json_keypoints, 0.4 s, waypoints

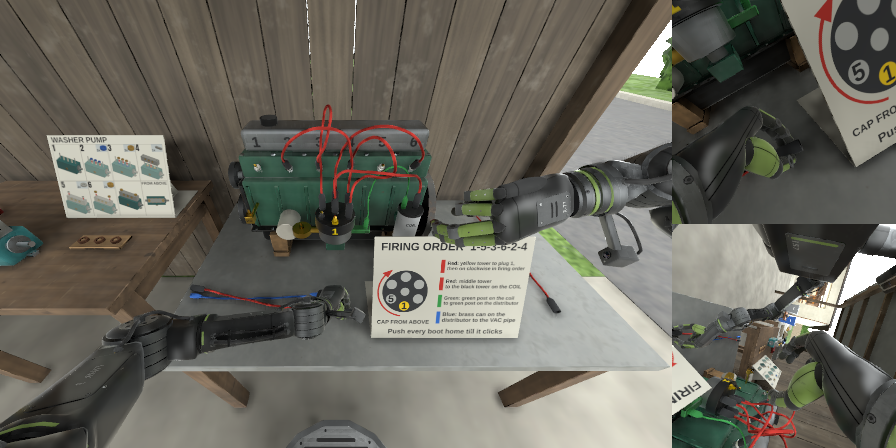R 385 -189 440, 64 59 -49, -67 74 3, 51, tips 15 13 125, 23 78 125, 6 80 125, -10 40 66, -21 39 60. L 439 -25 40, 4 -29 -96, -99 12 -8, 14, tips 16 -31 124, 24 -60 125, 7 -61 125, -10 -42 57, -22 -41 51. Base. Head 0 41. Camera 107 -3 677, 75 0 -66, 0 -100 0
{"right": {"points": [308.6, -259.6, 499.1, 409.0, -214.9, 439.2, 361.5, -162.2, 441.0], "thumb": [14.9, 13.1, 124.7], "index": [23.4, 78.3, 125.3], "middle": [6.2, 79.7, 125.0], "ring": [-9.8, 39.9, 65.9], "little": [-21.5, 38.8, 59.8]}, "left": {"points": [433.8, 8.9, 154.8, 421.7, -23.3, 38.6, 455.5, -27.5, 41.2], "thumb": [15.5, -31.3, 124.2], "index": [24.2, -59.6, 125.4], "middle": [6.7, -61.2, 125.0], "ring": [-9.7, -42.0, 56.5], "little": [-21.6, -41.0, 51.0]}, "base": [0.0, 0.0, 0.000], "head": [0.000, 0.720]}

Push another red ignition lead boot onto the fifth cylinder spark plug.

{"right": {"points": [297.5, -234.3, 433.9, 395.7, -183.7, 379.1, 361.2, -139.6, 387.3], "thumb": [14.9, 19.6, 124.7], "index": [23.7, 72.4, 125.3], "middle": [6.2, 72.0, 125.0], "ring": [-9.9, 40.4, 65.7], "little": [-21.3, 38.7, 59.9]}, "left": {"points": [423.2, 59.2, 228.2, 422.1, 2.0, 122.2, 440.9, -3.2, 126.7], "thumb": [16.7, -51.8, 117.2], "index": [22.2, -49.6, 121.9], "middle": [5.6, -51.2, 121.0], "ring": [-10.7, -42.9, 55.7], "little": [-21.2, -41.1, 50.8]}, "base": [0.1, -0.1, 0.000]}
